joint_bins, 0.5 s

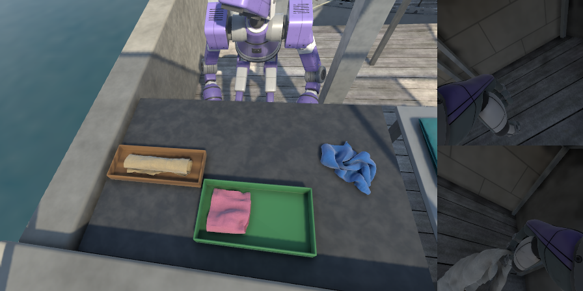R joints 20 19 -15 87 -22 -36 59, 390 -256 350, 4 -1 -100, 94 -33 4, 0, tips 17 44 122, 21 57 125, 5 55 125, -13 51 121. L joints 34 29 -22 86 20 -39 24, 452 223 386, -9 -13 -99, -100 0 9, 39, tips 15 -20 124, 21 -74 125, 4 -74 125, -13 -74 122. Torso joints 214. Base. Camera 1181 40 1647, -51 -16 -85, -14 98 -11

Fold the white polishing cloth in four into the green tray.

127 126 131 127 129 129 123 0 128 128 128 128 128 128 128 128 128 128 128 128 128 127 128 127 129 128 127 105 128 128 128 128 128 128 128 128 128 128 128 128 134 128 128 128
